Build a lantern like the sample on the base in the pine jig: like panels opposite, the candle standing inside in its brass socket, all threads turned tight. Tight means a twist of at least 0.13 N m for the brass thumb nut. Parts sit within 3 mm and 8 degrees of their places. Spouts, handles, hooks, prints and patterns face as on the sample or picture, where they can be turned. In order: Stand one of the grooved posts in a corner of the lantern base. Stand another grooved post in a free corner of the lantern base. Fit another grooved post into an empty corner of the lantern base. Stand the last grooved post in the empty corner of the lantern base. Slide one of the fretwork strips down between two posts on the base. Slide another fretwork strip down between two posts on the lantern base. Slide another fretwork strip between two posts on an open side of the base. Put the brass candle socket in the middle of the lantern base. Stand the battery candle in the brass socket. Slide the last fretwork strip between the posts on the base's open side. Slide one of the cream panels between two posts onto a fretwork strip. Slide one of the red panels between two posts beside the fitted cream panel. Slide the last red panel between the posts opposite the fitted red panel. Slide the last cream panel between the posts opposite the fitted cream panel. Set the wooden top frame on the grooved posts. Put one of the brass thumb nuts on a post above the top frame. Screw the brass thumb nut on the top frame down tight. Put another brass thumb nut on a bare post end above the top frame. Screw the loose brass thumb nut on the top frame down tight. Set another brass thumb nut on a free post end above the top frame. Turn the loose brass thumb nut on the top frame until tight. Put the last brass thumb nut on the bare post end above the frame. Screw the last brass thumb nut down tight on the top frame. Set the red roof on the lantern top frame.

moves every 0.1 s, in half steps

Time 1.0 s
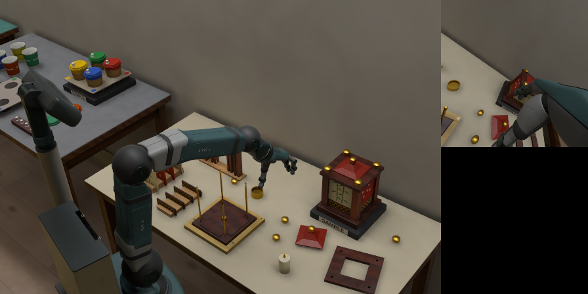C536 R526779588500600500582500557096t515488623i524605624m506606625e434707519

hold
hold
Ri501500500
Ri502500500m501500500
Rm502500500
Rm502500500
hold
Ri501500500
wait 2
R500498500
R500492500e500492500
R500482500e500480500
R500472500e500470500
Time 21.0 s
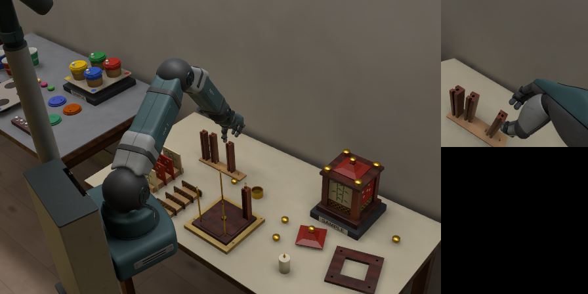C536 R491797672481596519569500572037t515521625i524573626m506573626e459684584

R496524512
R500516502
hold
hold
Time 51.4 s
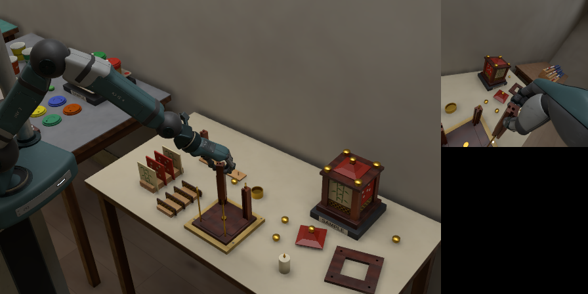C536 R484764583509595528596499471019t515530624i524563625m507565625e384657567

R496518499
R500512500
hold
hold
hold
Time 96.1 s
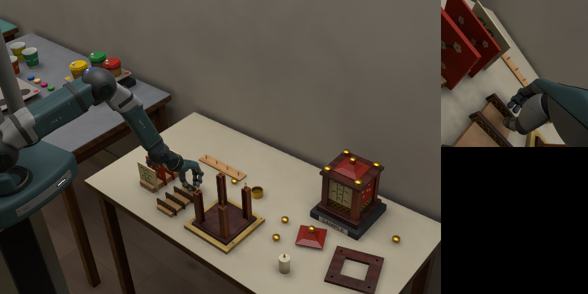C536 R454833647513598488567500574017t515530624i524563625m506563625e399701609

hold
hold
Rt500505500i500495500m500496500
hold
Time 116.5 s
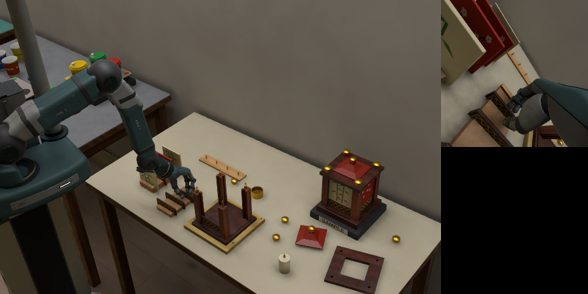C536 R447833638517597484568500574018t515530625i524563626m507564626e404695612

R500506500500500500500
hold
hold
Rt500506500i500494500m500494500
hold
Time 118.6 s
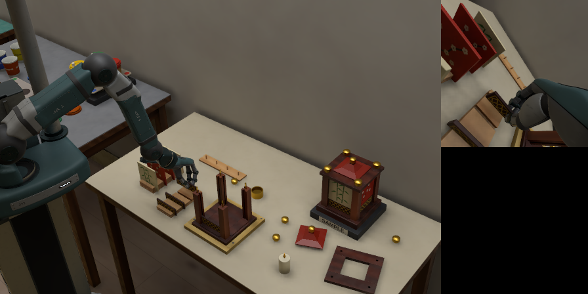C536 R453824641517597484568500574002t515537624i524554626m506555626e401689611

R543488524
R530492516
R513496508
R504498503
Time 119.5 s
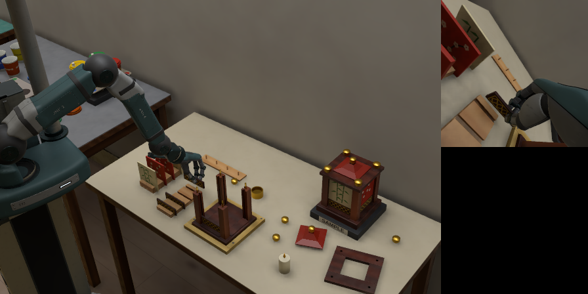C536 R458823645518597484567500574002t515537624i524554626m506555626e402690611

B519500517
B527500522
R500500500 B534501529
B541501536
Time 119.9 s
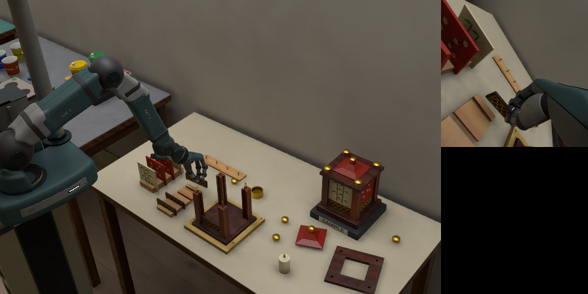C536 R461823645518597485562500578002t515537624i524554626m506555626e407690608

R500500502 B547502541
R500500500 B553502546
B558503551
B563503554
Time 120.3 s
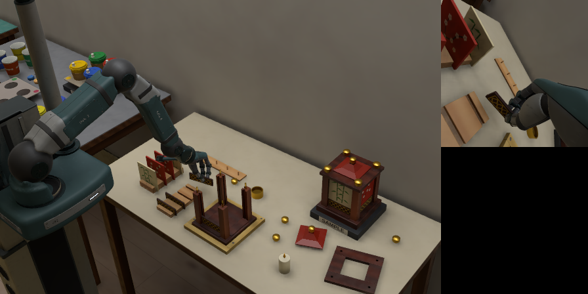C536 R466823646520597489549500587002t515537624i524554626m506555626e417690602

B566503557
B570504561
B572504564
R498500502 B573504564
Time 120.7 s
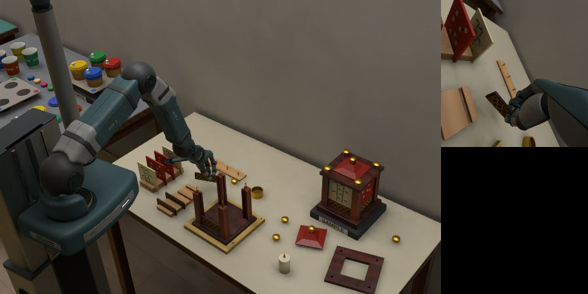C536 R472823648522597492533500594002t515537624i524554626m506555626e431690596

B573504564
B573505565
B572505563
B569504559
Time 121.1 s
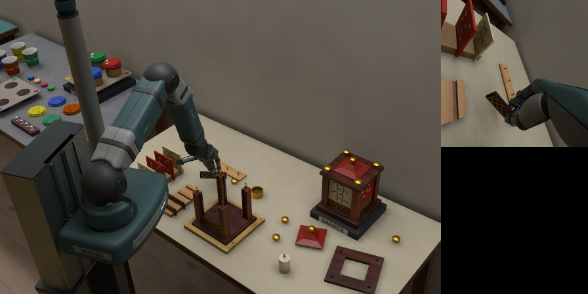C536 R476823652523597496516500599002t515537624i524554626m506555626e447690593

R500500500 B566504556
B562504554
B558503550
R500500500 B553503544
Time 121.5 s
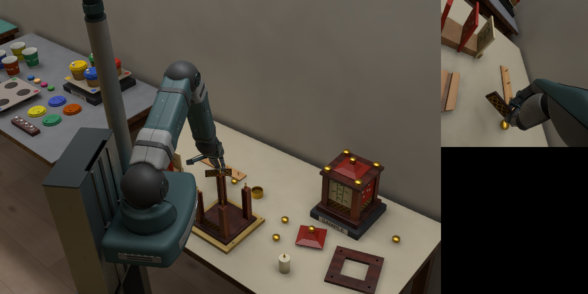C536 R482823656523597500498500600002t515537624i524554626m506555626e462690593

B547502540
B540502534
B533502528
R500500500t502504499m500498499 B526501522
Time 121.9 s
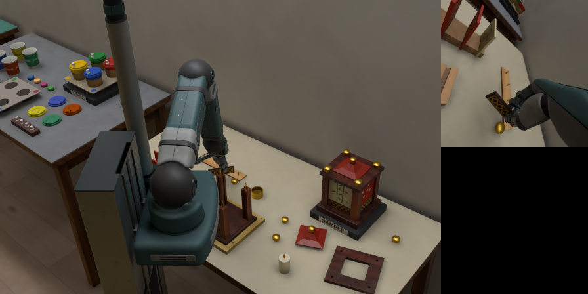C536 R484823659523597503488500599002t515537624i524554626m506555626e472690594

B518501514
B510501508
hold
hold
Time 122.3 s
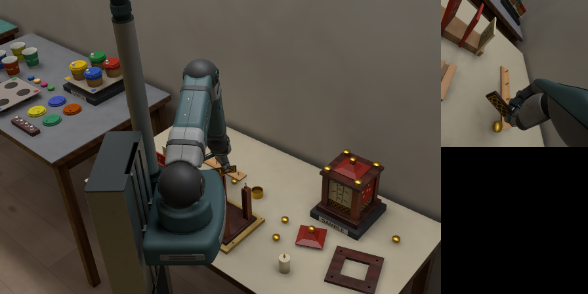C536 R486823659523597503486500599002t516537625i524554626m506555625e475690595

hold
hold
hold
hold
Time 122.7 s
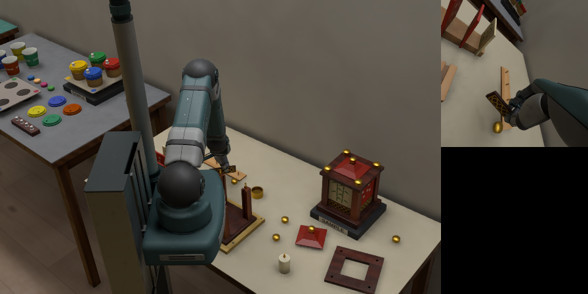C536 R485823659523597503486500599002t516537625i524554626m506555625e475690595

hold
hold
R488486486496492497500 B500500500
R472470472491484493500
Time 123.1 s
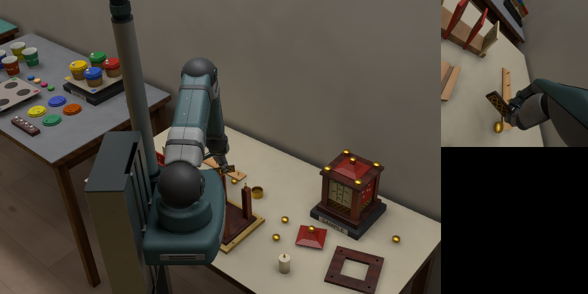C536 R483821658525597502483502598002t516537625i524554626m506555625e474689594

R456450453488474488500
R450438440484468486500
R453432431482466485500
R458432425480464485500
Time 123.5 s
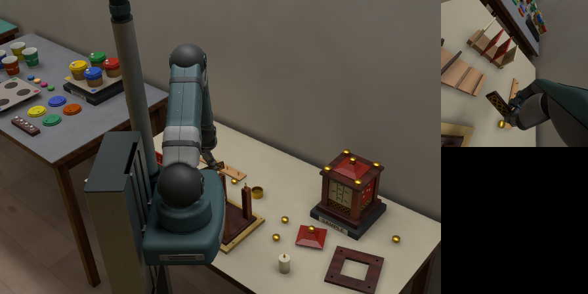C536 R474808645534594499461516591002t516537625i524554626m506555625e468675587

R467430420480466485500
R478430418480468487500
R487432419480470487500
R497438423481472489500
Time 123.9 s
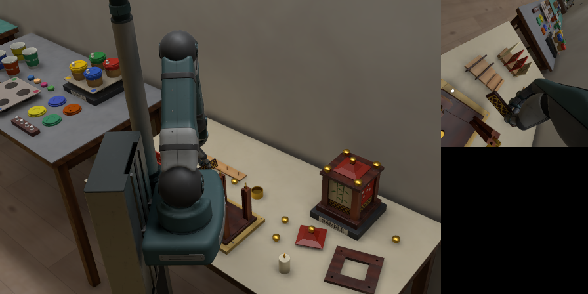C536 R470794628544590496444532577002t516537625i524554626m506555625e464659573

R504452432485478490500
R506470442487482492500
R508504461491490495500t500505498
R505532479494494497500
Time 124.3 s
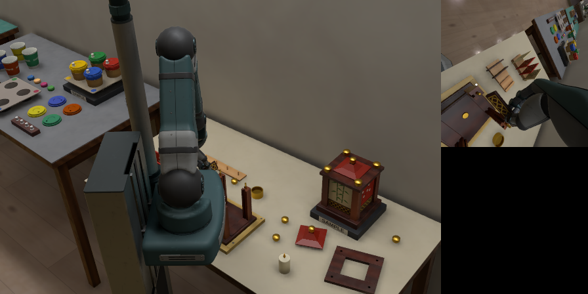C536 R471790617549587494438540567002t515537624i524554626m506555625e464652565

R503534490496498499500
R502522498
R500510498
hold
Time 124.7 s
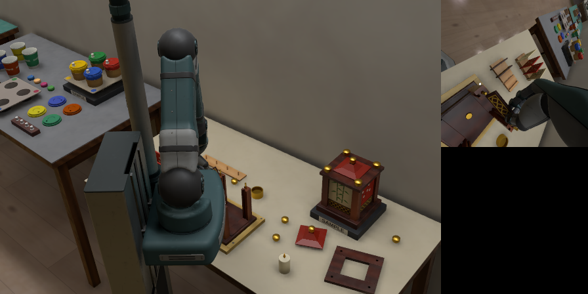C536 R472795616549587494437541566002t515537624i524554626m506555625e465655569

hold
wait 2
R500502502498498500500
R500506502496496497500
R500506502498496498500
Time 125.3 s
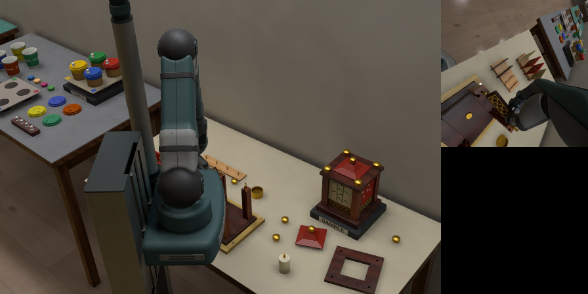C536 R471795617550586493436542565002t515537624i524554626m506555625e464656569

R500504500
R500504500500500500500
R500504500
R498504500
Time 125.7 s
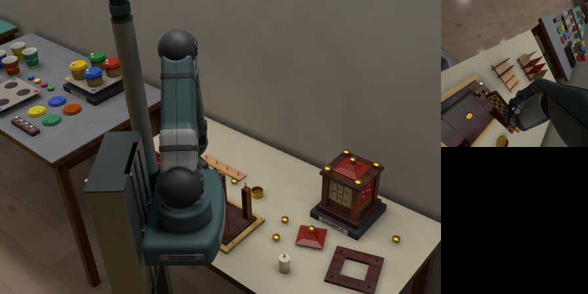C536 R471796617550586493436542564002t515537624i524554626m506555625e464657570

R498502500498500500500
R498504500496500499500
R500506502494500501500
R498504502
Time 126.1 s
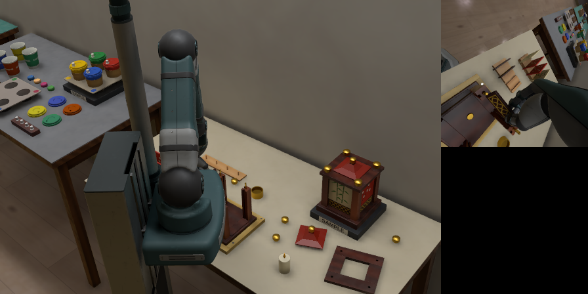C536 R471797617550586492436543563002t515537624i524554626m506555625e464657571

R497502504
R500504502
R500506500
hold
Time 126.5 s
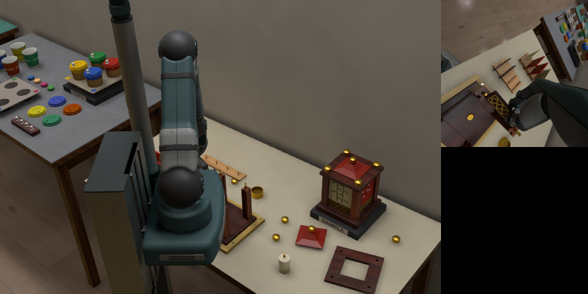C536 R471798617550586491436544563002t515537624i524554626m506555626e464658572

R500502498
hold
hold
hold
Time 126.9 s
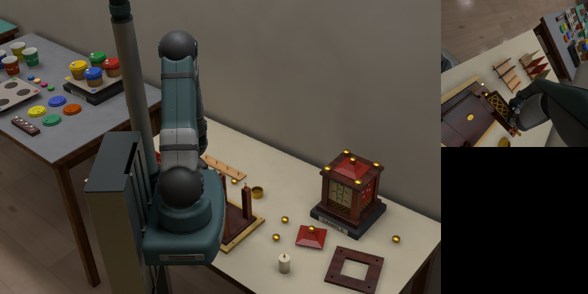C536 R471798617550586491436544563002t515537624i524554626m506555626e464658572

R505502497498506502500
R509504495497512504500
R509506493497512504500
R509508493500510502500
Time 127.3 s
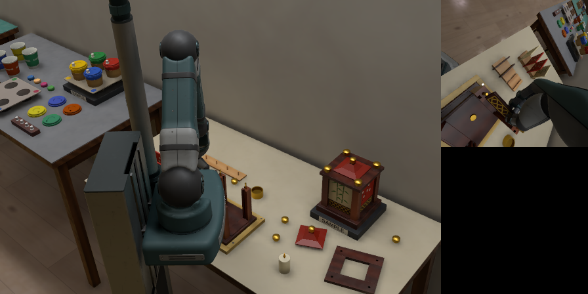C536 R472799616547587486440544567002t514538624i524554625m506555625e465658572

R507514493500508502500t502504500
R507520495500508502500
R504530499
R502542498
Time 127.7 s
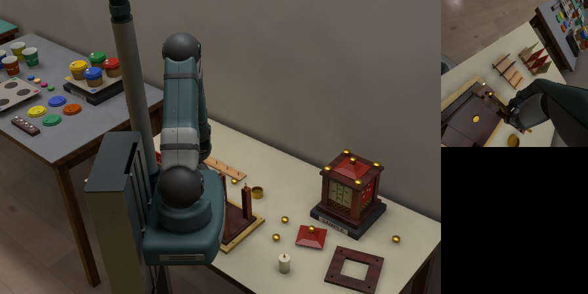C536 R473804616546587484442543569004t515535625i524554625m506555625e466661575

R500560498
R500574500
R502580500
R502578500
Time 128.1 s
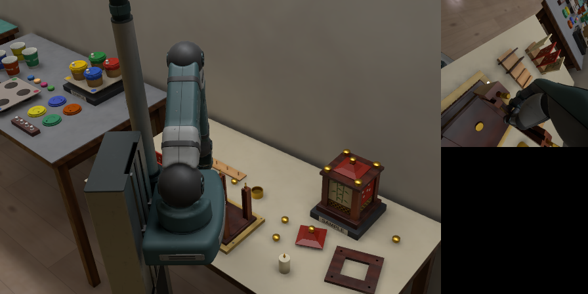C536 R473819616546587484442543569004t516535625i524554626m506555625e467672585

R500566498500500500500
R500552498
R500532500
R500518500
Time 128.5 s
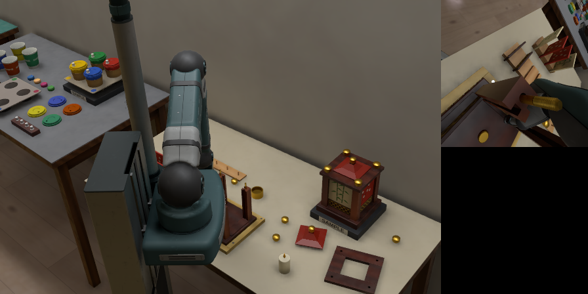C536 R473829616546587483442543569004t515535625i524554625m506555625e467682592

hold
R502504498t500507498
hold
hold
R502500500
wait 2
Rt500503499i500499500m500499500
Rt500501500i500500501m500499500
Rt500498500i500502500m500502500
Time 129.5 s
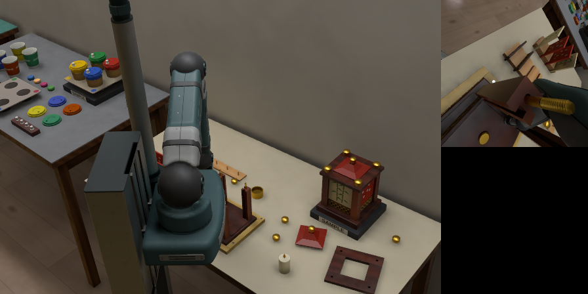C536 R473829615546587484442543569005t515534625i524554626m506555626e467683592

Rt500496500i500505500m500505500
Rt500495499i500508499m500508500
Rt500497499i500508499m500505500
Rt500500499i500504500
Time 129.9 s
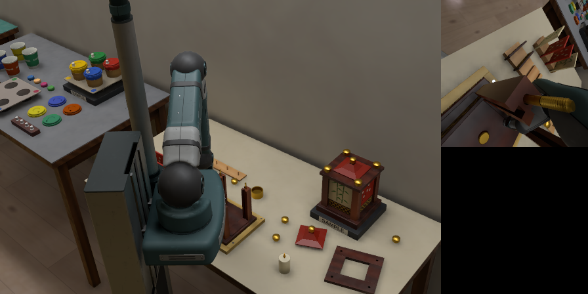C536 R473829615546587484442543569016t515530625i524561625m506562626e467683592

hold
hold
hold
R500480500t500501500
R500458500
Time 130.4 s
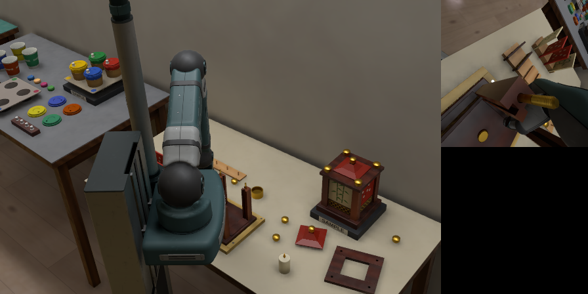C536 R473827616546587484442543569016t515531624i524563626m506562625e467682592

R500434498
R500418498
R500408500
R500408500
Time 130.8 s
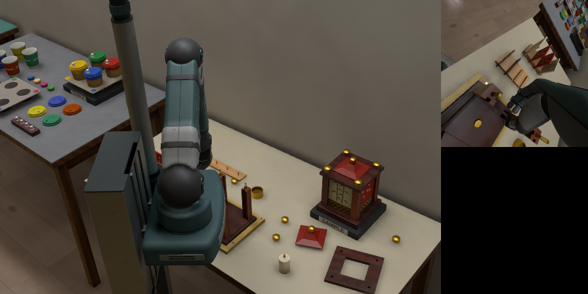C536 R473812615546587484442543569016t515531624i524563626m506562625e467668582

R502410498
R502418498
R502440500
R502462500
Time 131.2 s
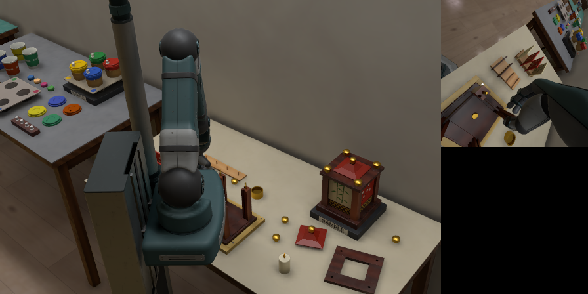C536 R473795615546587484442543569016t515531624i524563626m506562625e466656569

R502484500
hold
hold
R500500500
B496500497
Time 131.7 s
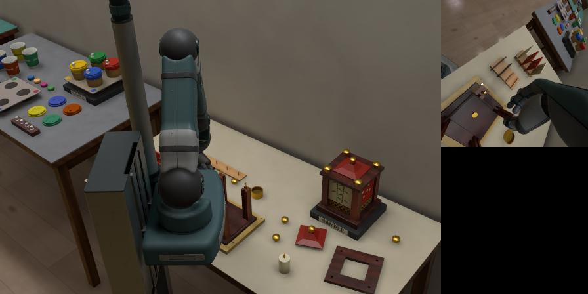C536 R473793615546587483442543569016t515531624i524563626m506562625e466655568

B490500492
B481500485
B474500479
B466501473
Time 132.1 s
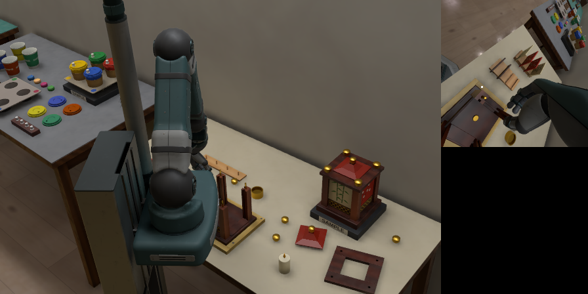C536 R470793615545587482445543571016t515531624i524563626m506562625e461655567

R500500498 B460501468
B453501464
B448502459
B442502453
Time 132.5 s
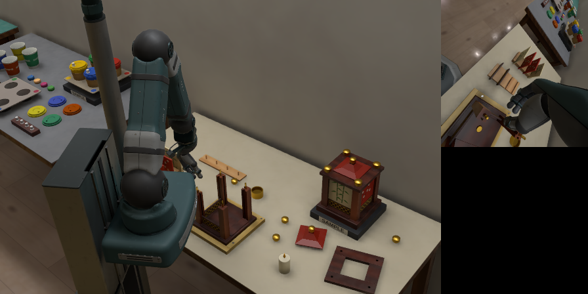C536 R463793614543587478452543576016t515531624i524563626m506562625e447655567

B438503451
B434503448
R500500500 B431504445
B428504444
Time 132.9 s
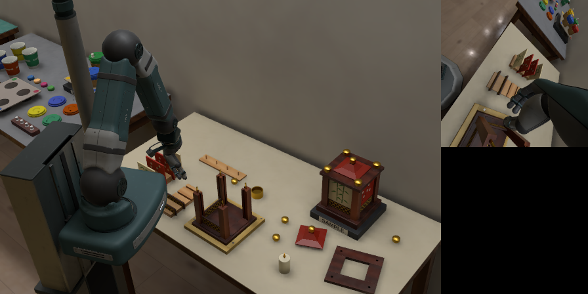C536 R449793614539587471466543583016t515531624i524563626m506562625e427655570

B427504443
B426504442
B426504442
B428504443
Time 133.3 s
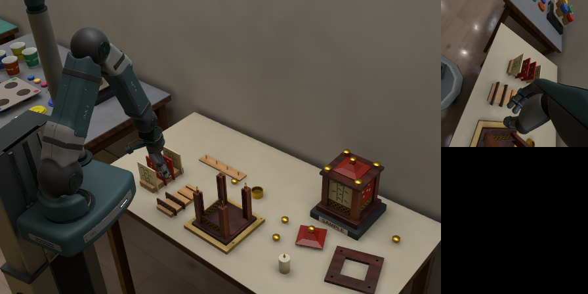C536 R434793616533587464480543588016t515531624i524563626m506562625e406655577

B430504444
B432504447
B435503450
B440503453
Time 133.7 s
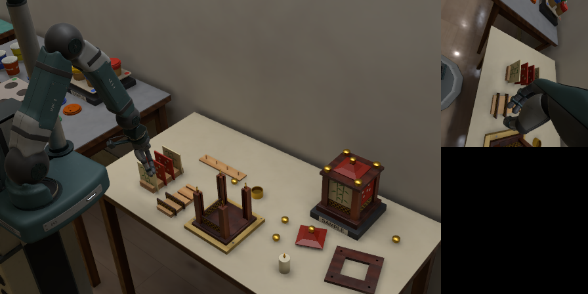C536 R423793620528587460493543590016t515531624i524563626m506562625e387655587

B445503456
B450502461
B456502467
B463502471
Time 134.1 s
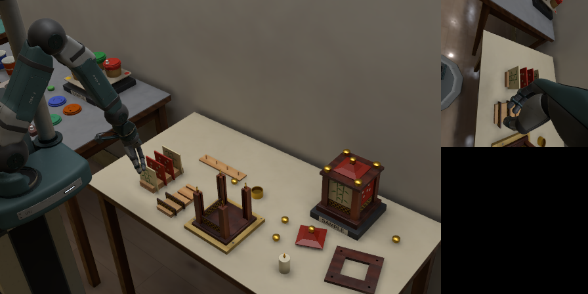C536 R413793625523587457505543590016t515531624i524563626m506562625e374655596

B470501477
B478501485
R500500502 B485501489
B493501493
